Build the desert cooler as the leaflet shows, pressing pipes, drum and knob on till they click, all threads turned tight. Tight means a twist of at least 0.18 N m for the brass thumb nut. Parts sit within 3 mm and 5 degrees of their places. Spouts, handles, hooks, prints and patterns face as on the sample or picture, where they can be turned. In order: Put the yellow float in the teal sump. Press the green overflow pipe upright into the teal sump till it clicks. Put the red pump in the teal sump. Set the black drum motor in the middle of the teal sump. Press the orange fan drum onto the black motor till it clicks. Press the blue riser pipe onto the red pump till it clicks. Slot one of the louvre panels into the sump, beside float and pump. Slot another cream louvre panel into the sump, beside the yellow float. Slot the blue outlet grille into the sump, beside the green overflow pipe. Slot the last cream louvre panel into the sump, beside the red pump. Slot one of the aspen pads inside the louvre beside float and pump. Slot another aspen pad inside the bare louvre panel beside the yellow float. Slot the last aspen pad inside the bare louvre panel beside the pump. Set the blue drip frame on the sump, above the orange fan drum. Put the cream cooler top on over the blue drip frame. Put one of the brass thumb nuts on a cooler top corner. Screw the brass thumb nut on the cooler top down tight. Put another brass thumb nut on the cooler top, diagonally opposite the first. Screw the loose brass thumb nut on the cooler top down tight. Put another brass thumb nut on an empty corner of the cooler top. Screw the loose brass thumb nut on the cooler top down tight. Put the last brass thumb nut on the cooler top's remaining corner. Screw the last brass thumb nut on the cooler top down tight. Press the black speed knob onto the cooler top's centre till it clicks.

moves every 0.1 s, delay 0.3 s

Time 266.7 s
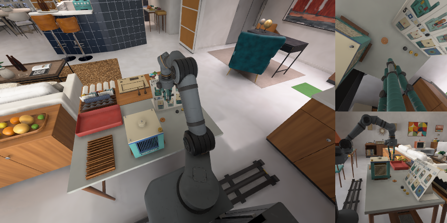C548 R494652414505600504474497596026e511562358

R451496477498474501500
R451497476498474500500
R451497476498474500500
R451497476498474501500
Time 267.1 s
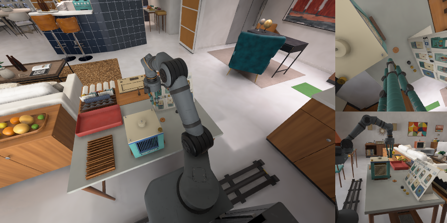C548 R473650404503600503438499579026e500561353

R452497477499475501500
R452496477499475501500
R452496477499475501500
R454497478499475502500
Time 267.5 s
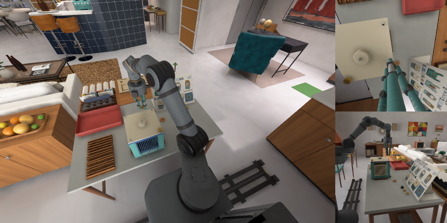C548 R451649393502600501413501548026e487563349

R461500482499479502500
R471503486499485501500
R484507493500492501500
R494509498500497501500
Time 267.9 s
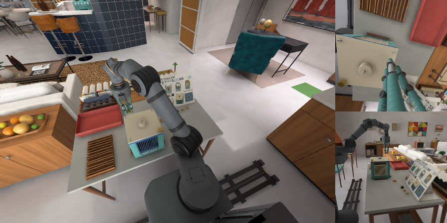C548 R431647384501600500401501513026e474567346

R500506500
R501502500500500500500
hold
hold
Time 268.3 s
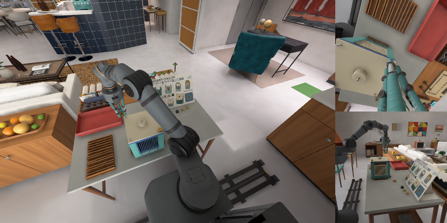C548 R425650381500600500400500502026e471569345

hold
hold
R501500501498500503500
R501500502496500505500
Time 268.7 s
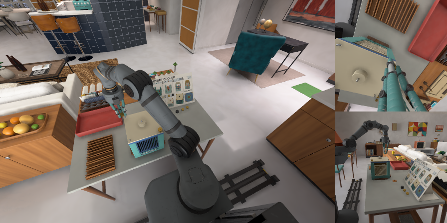C548 R425651381500600500400500502026e471569345

R501499502495500506500
R500499502496500505500
hold
hold
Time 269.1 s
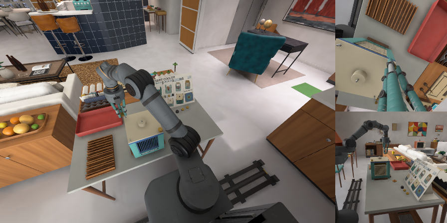C548 R425651381495600496400496502026e474569347

R500500500500500500500
hold
hold
hold
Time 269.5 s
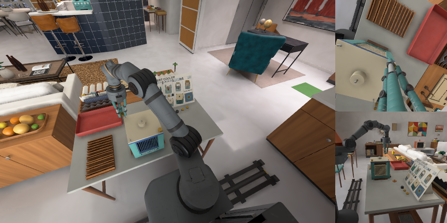C548 R425651381492599493400492502026e475569348

R503504502
R505508505
R506510507499500500500
R506510506
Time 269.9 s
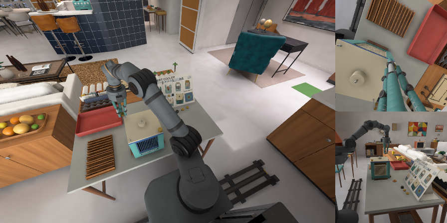C548 R425651382492599493400492502026e475569348

R503508504
R501506501
R500506500
R500506500
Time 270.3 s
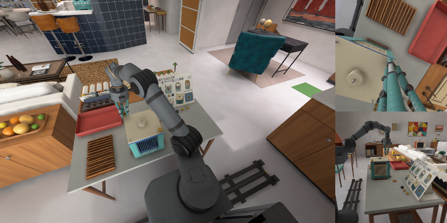C548 R427655384492599492400492502026e476571350

hold
hold
R500503499
R500502499
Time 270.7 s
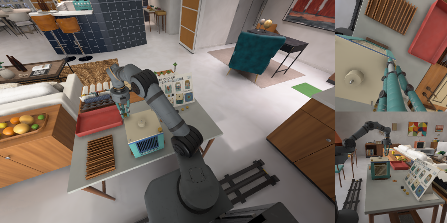C548 R427656385491599493400491502026e476571351

R499501498
R498501497
R499501497
R500501498
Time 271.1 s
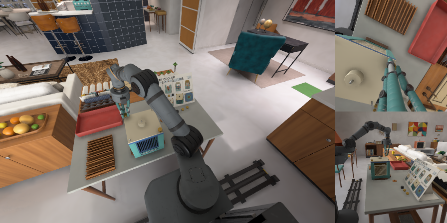C548 R427656384492599493400492502025e476571351

R502500501
hold
R501500502
R500500502
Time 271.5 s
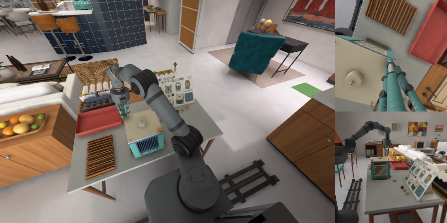C548 R427657384492599493400492502025e476571350

R499500502
R499500501
R499500500
R500500499
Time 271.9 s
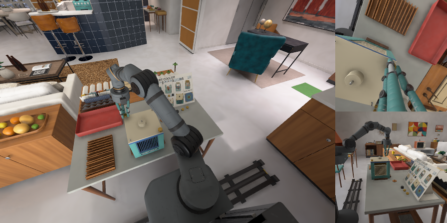C548 R427657384492599492400492502025e476572351

hold
R501501500
R501502500
R500503500
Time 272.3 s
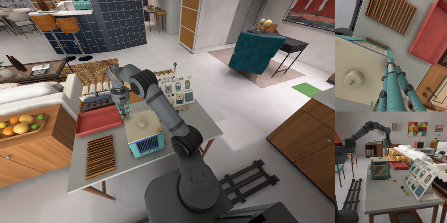C548 R427657384492599493400492502025e476571350

hold
hold
hold
R501502500
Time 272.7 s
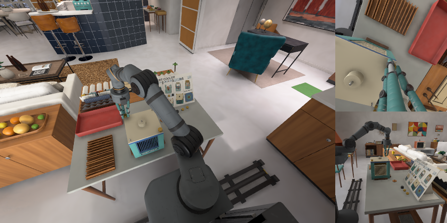C548 R427658384492599492400492502025e476572351

R501504500
hold
hold
hold
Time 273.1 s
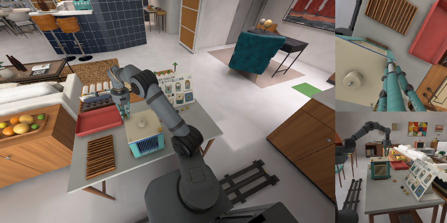C548 R427659384492599493400492502025e476572351

R501500501499500499522
R501500501500500499500
R501500500502500498500
R500501499504500496500
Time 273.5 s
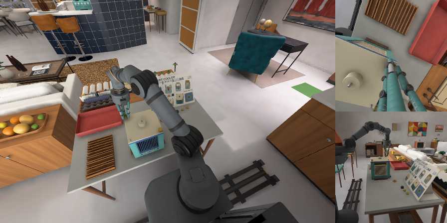C548 R427659384492599493400493502026e475572351

R498502498504500495500
R498502498504498495500
R499501499503486497500
R500500500502475499500
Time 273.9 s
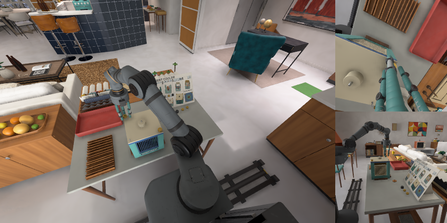C548 R427659384497600497400497501048e473572349

R500500500501481500500
R500500500500493500500
hold
hold
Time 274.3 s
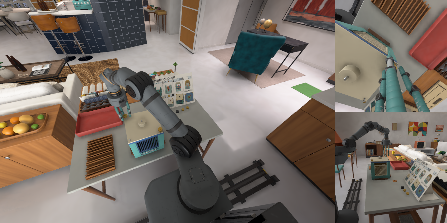C548 R427659384500600500403500477048e471572347

R500500500500500500460
R500500499500500500460
R500500499500500500460
R500500500500500500460
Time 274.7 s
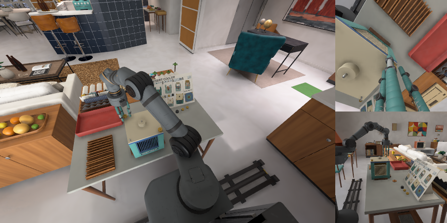C548 R427659384500600500403500476047e471572348

hold
hold
hold
hold
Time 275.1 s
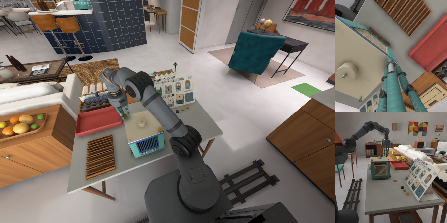C548 R427659384500600500403500475026e472572347

hold
R501501498
R501502498499504500500
R501502498499524500500
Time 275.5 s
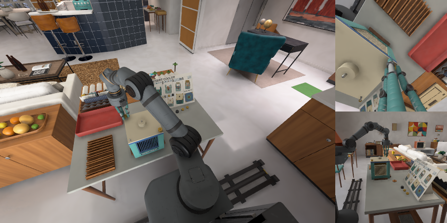C548 R427659384500600500403500475025e472572347

R501502498499544500500e502502501
R501502498499553500500
R501502498499556500500
R501502498499556500500
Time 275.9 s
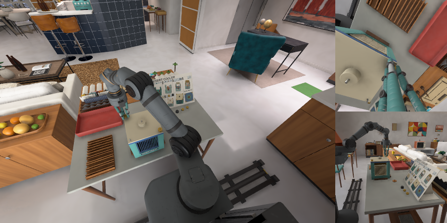C548 R427659384500600500400500509025e472572348

R501502499499556500500
R500502499499556500500
R500502499499556500500
R500502499499556500500
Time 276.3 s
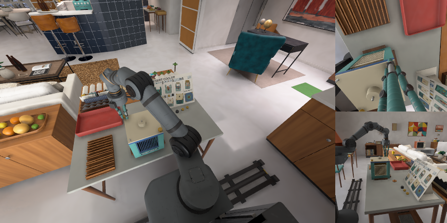C548 R427659384500600501440499580025e472571347

R500502499499556500500e502502501
R500502499499556500500
R500501499499555500500
R500501499499556500500
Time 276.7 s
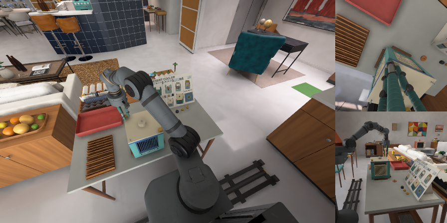C548 R427660384500600501519499598025e471571347

R500501499499556500500
R500501499499555500500
R501501500499555501500
R501501500499555500500
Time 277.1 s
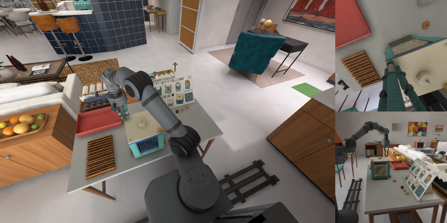C548 R427660384501600501586499551025e471571347

R501501500499555500500
R501501500499556500500
R501501500499555500500e501501501
R501501500499555500500
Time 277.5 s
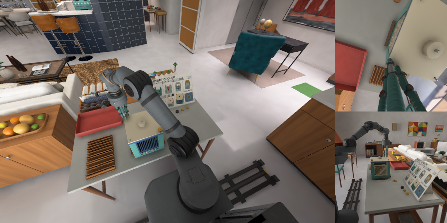C548 R427660384500600500596500471025e471570347

R501501500499555500500
R501501499499555499500
R501501499499555499500
R501501499499555500500
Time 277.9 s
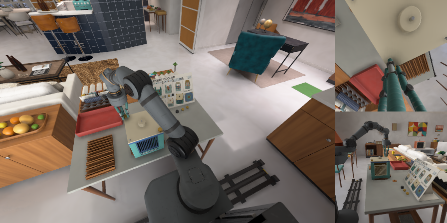C548 R427659384500600500542500409025e470570347

R501501499499555500500
R501501499499556499500
R501501499499552500500e500501502
R501501499499532500500
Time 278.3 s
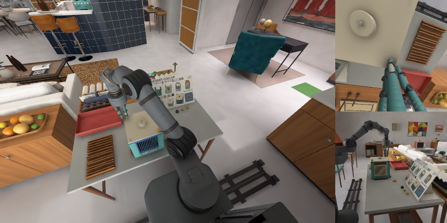C548 R427659384500600501462500408025e470569346

R501501499499511500500
hold
hold
R501501499499476500511
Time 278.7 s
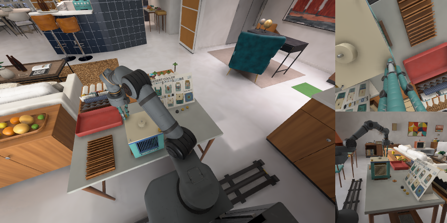C548 R427660384500600501422500437025e469569346

R501501499499453500500
R501501499500445500500
R500500500500444500500
R500500500500445500500
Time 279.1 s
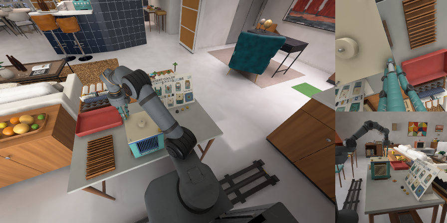C548 R427660383500600500447500415032e470569346

R500500500500445501500
R500499500500445501500
R500499500500444501500
R499500500500445500500
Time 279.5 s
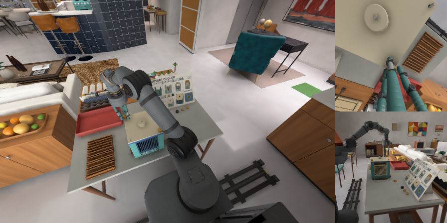C548 R427660383500600500528500404036e470570347

R500500501500445500500
R500500500500445501500
R501500500500445501500
R500500500500446500500
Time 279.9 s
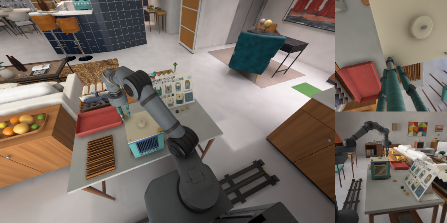C548 R427660383500600500590500457036e470570347

R500500500500445500500
R499501500500445501500
R500500500500445501500
R501500500501445500500
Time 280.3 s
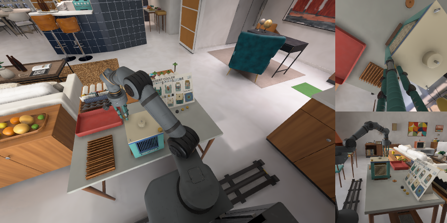C548 R427660383500600500593500538036e471571347

R500500500501445500500
R500500500500445500500
R500500500500445500500
R500500500500444500500e502505502
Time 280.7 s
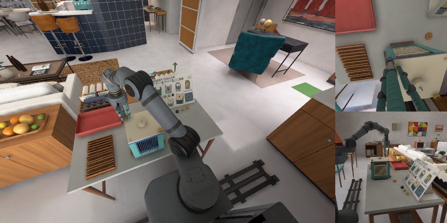C548 R427660383500600500534500594036e471571347

R500500500500445500500
R501500501500445500500
R500500500500445500500
R499500500500445501500
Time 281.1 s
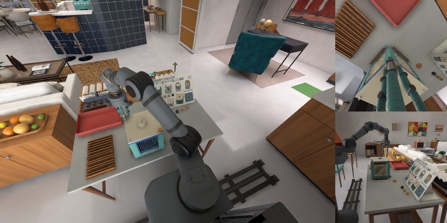C548 R427660383500600500453500588036e472572348

R500500500500446501500
R501500500500446500500
R500500500501449500500
R499500500501468500500
